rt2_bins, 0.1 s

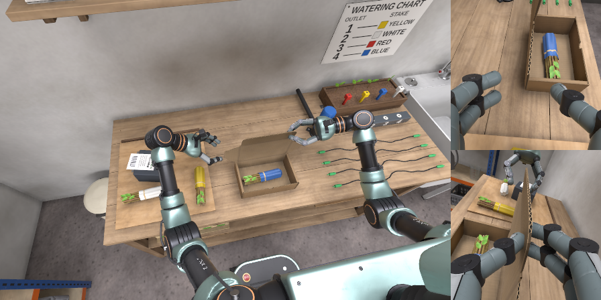R 559 -87 240, 13 95 -28, 92 -1 39, 0, tips 0 -8 144, 12 8 147, -12 4 145. L 570 195 196, 4 -77 -64, -100 -3 -3, 52, tips 0 35 145, 12 -34 146, -12 -34 147. Base. Camera 139 252 922, 50 -10 -86, -20 -98 0

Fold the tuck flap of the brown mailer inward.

0 126 128 126 128 108 128 254 128 128 128 128 128 128 128 128 128 128 128 128 128 128 128 149 128 128 128 128 128 128 128 128 128 128 128 128
